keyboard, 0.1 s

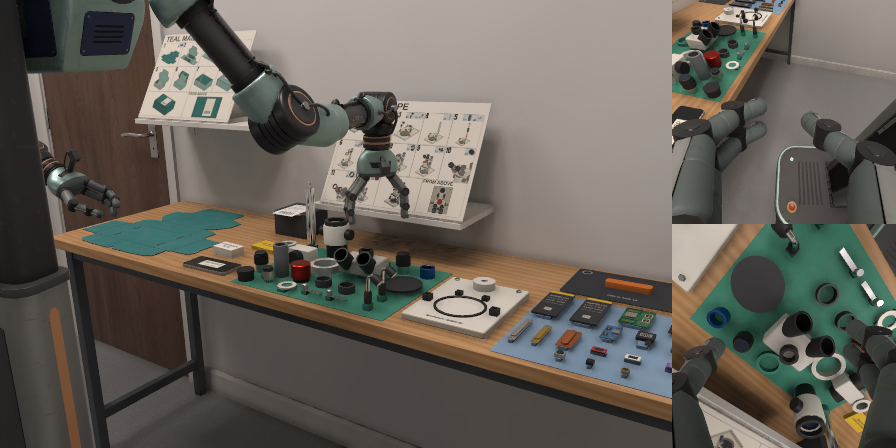R 81 362 1362, 0 100 0, -97 0 -23, 107, tips 0 -62 146, 12 62 147, -12 62 147. L -517 326 1340, 81 46 -36, -41 0 -91, 30, tips 0 24 145, 12 -23 146, -12 -23 146. Base. Camera 532, -1 27 96, 100 3 0

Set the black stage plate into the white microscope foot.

R> d1 f1 L> d1 x1 B 14 -7 -1.6
